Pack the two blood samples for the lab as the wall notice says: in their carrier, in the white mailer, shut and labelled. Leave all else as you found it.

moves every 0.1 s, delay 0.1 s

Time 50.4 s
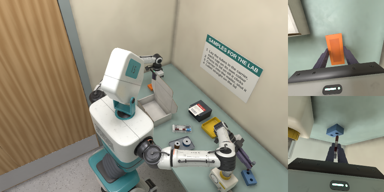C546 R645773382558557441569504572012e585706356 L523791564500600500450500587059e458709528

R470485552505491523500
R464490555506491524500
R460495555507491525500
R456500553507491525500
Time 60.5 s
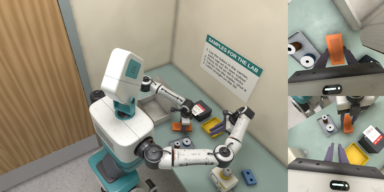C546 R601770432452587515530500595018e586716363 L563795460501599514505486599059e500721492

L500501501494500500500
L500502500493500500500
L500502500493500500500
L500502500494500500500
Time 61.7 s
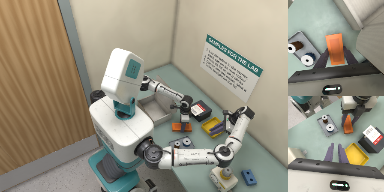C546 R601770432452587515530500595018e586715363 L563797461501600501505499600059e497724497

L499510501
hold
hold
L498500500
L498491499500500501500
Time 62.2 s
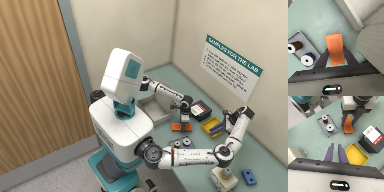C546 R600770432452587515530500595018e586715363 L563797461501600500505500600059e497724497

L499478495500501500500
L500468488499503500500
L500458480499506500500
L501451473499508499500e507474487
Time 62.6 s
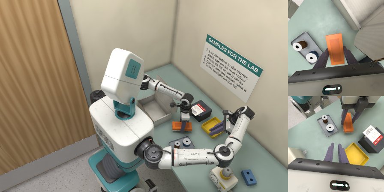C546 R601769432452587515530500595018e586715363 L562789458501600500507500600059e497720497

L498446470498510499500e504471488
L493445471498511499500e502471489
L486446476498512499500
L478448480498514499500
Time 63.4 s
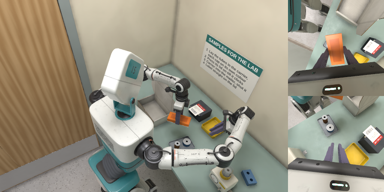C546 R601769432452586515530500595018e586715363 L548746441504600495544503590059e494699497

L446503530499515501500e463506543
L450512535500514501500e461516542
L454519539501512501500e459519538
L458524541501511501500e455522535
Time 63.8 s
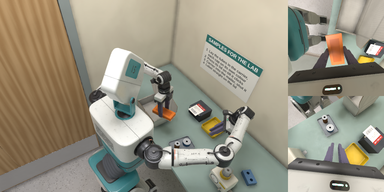C546 R601770432452587515530500595018e586715363 L525746453505600493563502578059e478700515

L463529543501511501500
L468532545502511501500
L474534546503511501500
L483536546503511502500
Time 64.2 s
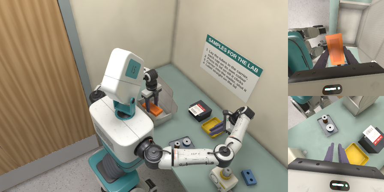C546 R601770432452587515530500595018e586715363 L508759474504600494577501564059e452714531

L498536544503511502500
L511533541504510502500
L517524529504507501500
L518515517503505501500
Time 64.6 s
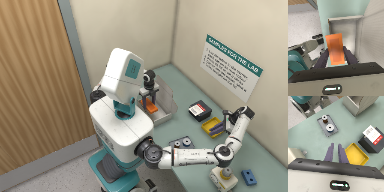C546 R601770432452587515530500595018e586715363 L508774493500600498586501552059e446721533

L512506507
hold
hold
hold
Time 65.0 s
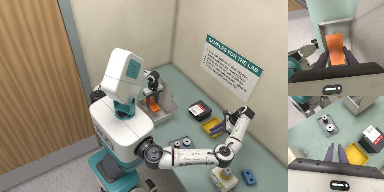C546 R601770432452587515530500595018e586715363 L512776495499600500587500549059e448722532

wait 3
L500500500
hold
hold
L501507501
L501516502499500499500
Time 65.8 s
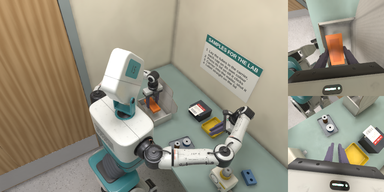C546 R601770432452587515530500595018e586715363 L512778495500600500587500549059e448723532

L501526501e494508501
L500532500e496510500
L500530500e498513499
L500524500
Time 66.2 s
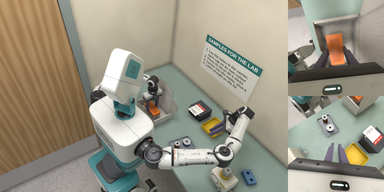C546 R601770432452587515530500595018e586715363 L512789496500600499587500549059e447726532

L500519500
L500514500500500500510
L501507500500500500509
hold
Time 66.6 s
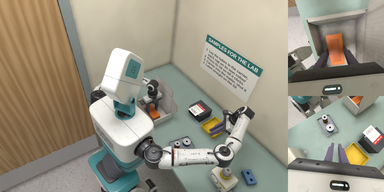C546 R601770432452587515530500595018e586715363 L512796496500600499587500549059e446731532

L500500500
hold
hold
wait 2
L500491500
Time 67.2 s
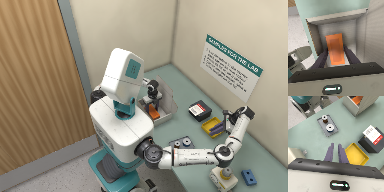C546 R601770432452587515530500595018e586715363 L512796496500600499587500549068e446731532

L500480500
L500468499
L499461499
L492456494
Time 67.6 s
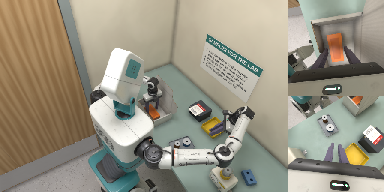C546 R601770432452587515530500595018e586715363 L512786496501600500587500549068e447725532

L483455488
Re500500500 L470460482e489478502
L465468482e484479502
L491481498e494480500
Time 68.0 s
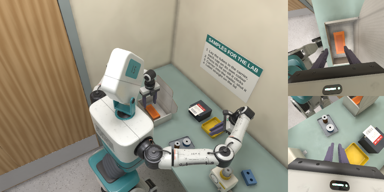C546 R601770432452587515530500595018e586715363 L503768490501600500587499549068e442716533

L523493515e510488498
L533500519e517495497
L525503514
L513501507
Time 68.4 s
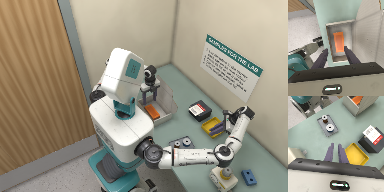C546 R601770432452587515530500595018e586715363 L509765494500600499587500549068e446713533

hold
hold
hold
B496500502
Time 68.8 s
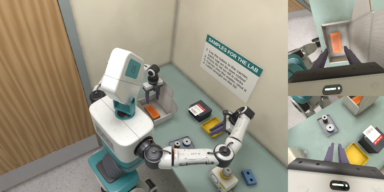C546 R601770432452587515530500595018e586715363 L512765496500600499587500549068e448713532

B483500507
B467500514
L498499499 B457499519
B456499520
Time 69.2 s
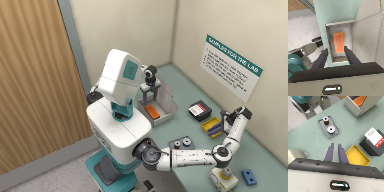C546 R595770430451586514528501596018e582715361 L505765493500600499586500551068e440713527

B465499515
B482500508
hold
hold
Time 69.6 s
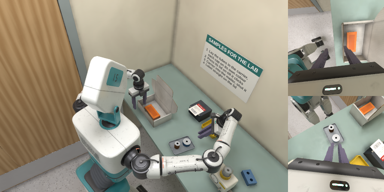C546 R582769426452587512524500597018e572715357 L489765484501600500584499555068e423713516

hold
hold
hold
hold
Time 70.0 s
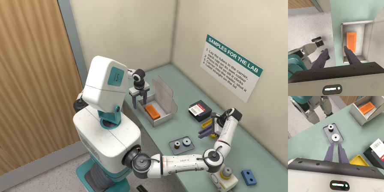C546 R583769427451587512524500597018e573715357 L490765485500600499584500555068e424713517

R498498507501503499500 L503496508503499497500
R495495515502506497500 L506490517506498494500
R491489525504511495500 L510483531510496489500
R486482534504515494505 L514476542514495485500
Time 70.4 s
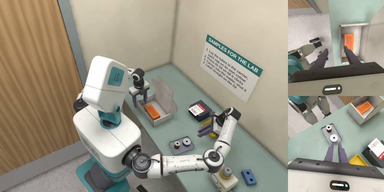C546 R582769430454587515528499596018e573714356 L492763488505600504583494556068e422712517

R480472537503517494500 L517466550517496482500
R475464537501518494508 L519458553519496480497
R473460534499518495500 L518453552520497479500
R472460531497517495507 L516448549521498479500e476492498
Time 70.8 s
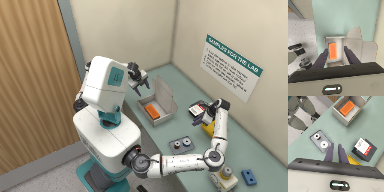C546 R574757445467590528550491586021e572709356 L499749509529592528573460556068e413709517

R470463531494518495500e489467529 L515444545521500480497e478492498
R469468531491518495500e484464539 L514441541520501482495
R470480532487519494500 L512438537520502483500
R473494531485519493500 L511435532522503483500
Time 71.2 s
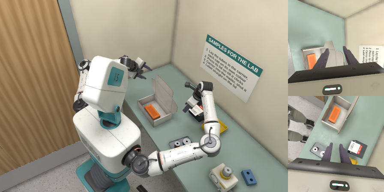C546 R559740460484596524572494569028e565692374 L506722530555564554554424536060e402706516

R480509527485516492500 L509433527523504484500
R487520521486512493500 L508431522523506485495
R493522514490509495500 L507430517524506486500e487497497
R496517509493506497500 L507429511526507487497
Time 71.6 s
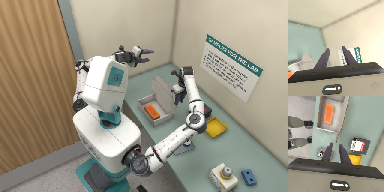C546 R552744470497600506585499553028e556689392 L510696541568533565537408508055e398706516

R499509504 L506429504527508489500
L505433499528508492497
R500500500 L505437493529508494500
L506443488529509495497
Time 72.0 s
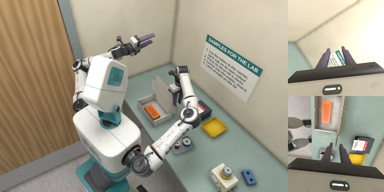C546 R551748473500600500587501549028e552690398 L513662543579492561519410462049e395705515

L507451484529509497500
L508458481529508500497
L511467478529508502500
L512475477529508503497
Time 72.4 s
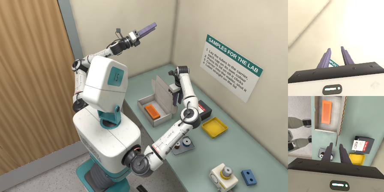C546 R551748473500600500587500549028e552690398 L515644537584469544511430429043e395704515

L514485477529507506500
L516493478528506508500e495475492
L515500481524506508500
L514505485520505507500
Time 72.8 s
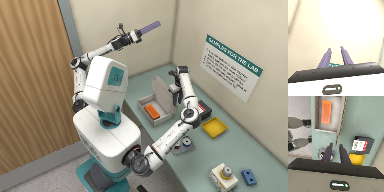C546 R551748473500600500587500549028e552690398 L522636526591463517506472404040e393694511

L514509488519504508495
L516516490521504510500
L516522491523504512500e505463480
L518532494524504515500e512471484
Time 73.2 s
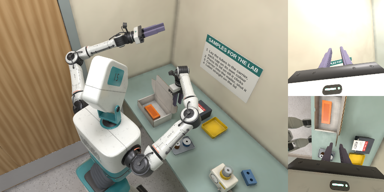C546 R551748473499600500587500549028e552690398 L527639521595470502502499400035e393681506

L520540498524503517496e517479489
L519545502524503519500e519486494
L517549505523504520500e521491498
L514554510522504521500e523495500
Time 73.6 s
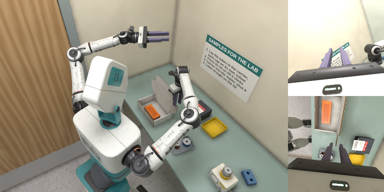C546 R551748473500600500587500549028e552690398 L535655520599496490492534406031e399672501

L511558514521504522500e524499502
L507559516519503523500e525503504
L503560518518503523500e526507506
L499562521517504525500e527510506
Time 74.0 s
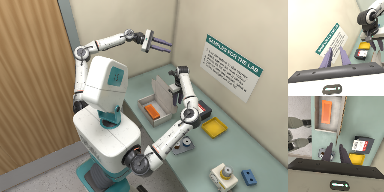C546 R551748473500600500587500549028e552690398 L540683526593535489469557424031e412673502

L495563523516504526500e529511506
L489562522514503527500e529511505
L484561521512503528500e531509501
L479558519510503528500e533509499
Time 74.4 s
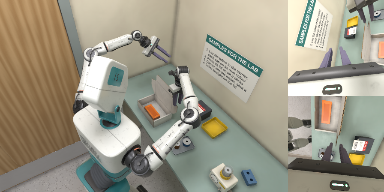C546 R551748473500600500587500549028e552690398 L537710535571570495442555440031e425678505

L475556515508504529500e534510497
L471553510505504530500e536513496
L468549506503503530500e535514494
L468542501502502528500e531517495
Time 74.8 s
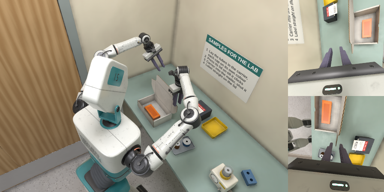C546 R551748473500600500587500549028e552690398 L526734541535594500420530449031e440683503

L470534497500502524500
L477524496499502518500
L485515497499501513500
L492508498
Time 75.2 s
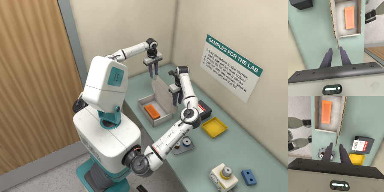C546 R551748473500600500587500549028e552690398 L514747541504600500413503451031e449689501

L498503499500500502500
hold
hold
hold
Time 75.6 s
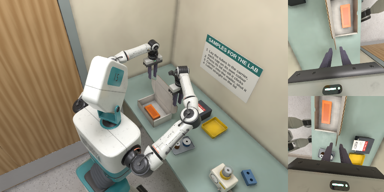C546 R551748473500600500587500549028e552690398 L513748540500600500413500451031e450689501

hold
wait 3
R501506500500500499500 L500505500
R501512499 L500512499
R501518499 L500518500
